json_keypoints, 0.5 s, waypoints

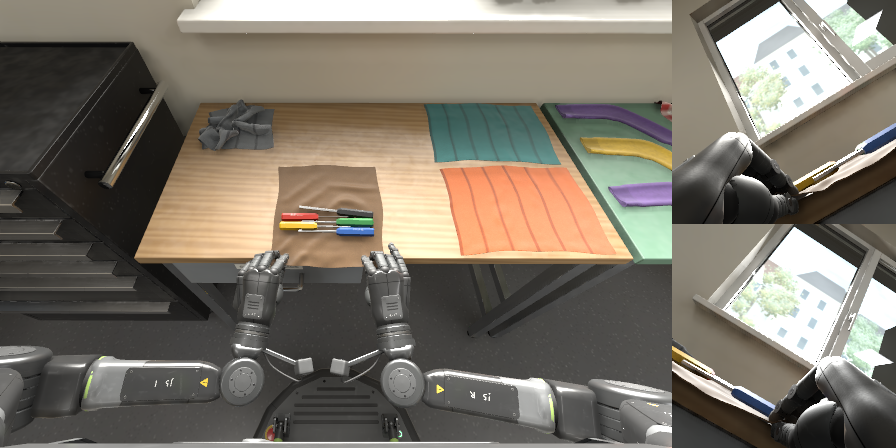R 375 -65 788, 87 15 -47, 48 0 88, 0, tips 13 42 124, 21 51 126, 4 52 127, -13 49 122, -28 87 110. L 377 110 789, 87 -16 -47, -47 1 -88, 0, tips 15 -42 125, 21 -53 126, 3 -51 126, -14 -49 122, -28 -49 110. Base. Head 0 52. Camera 97 0 1337, 56 0 -83, 0 -100 0
{"right": {"points": [271.0, -83.3, 844.7, 370.4, -65.0, 779.2, 380.0, -65.0, 796.8], "thumb": [13.4, 41.9, 124.5], "index": [20.9, 51.0, 125.8], "middle": [3.5, 52.1, 126.6], "ring": [-12.9, 49.3, 121.9], "little": [-27.9, 87.2, 109.6]}, "left": {"points": [272.7, 129.2, 844.4, 372.4, 110.2, 779.7, 381.9, 110.1, 797.4], "thumb": [14.5, -42.2, 125.5], "index": [20.7, -52.8, 126.3], "middle": [3.1, -50.9, 126.4], "ring": [-13.5, -49.0, 122.2], "little": [-28.0, -48.9, 109.5]}, "base": [0.0, 0.0, 0.000], "head": [0.000, 0.907]}

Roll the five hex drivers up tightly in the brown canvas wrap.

{"right": {"points": [272.0, -83.7, 853.8, 371.0, -65.2, 787.7, 380.6, -65.2, 805.2], "thumb": [18.1, 70.4, 110.1], "index": [19.6, 34.5, 117.9], "middle": [4.5, 41.3, 120.8], "ring": [-12.3, 45.3, 119.8], "little": [-27.9, 87.1, 109.6]}, "left": {"points": [273.5, 128.7, 853.8, 372.9, 109.8, 788.6, 382.4, 109.6, 806.2], "thumb": [19.0, -75.6, 109.9], "index": [19.4, -32.6, 117.3], "middle": [4.7, -39.6, 120.5], "ring": [-12.2, -44.0, 119.8], "little": [-27.9, -48.8, 109.5]}, "base": [-0.1, 0.0, 0.000], "head": [-0.002, 0.906]}
